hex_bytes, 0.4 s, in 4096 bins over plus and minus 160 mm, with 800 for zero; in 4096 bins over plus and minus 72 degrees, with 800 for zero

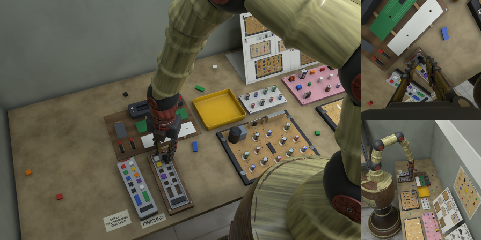R -34 893 540, 0 100 0, 95 1 -31, 30. Base. Camera 957, 1 80 60, 100 -2 0

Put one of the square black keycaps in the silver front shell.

7FD8068397FE7FF80BD00800800800
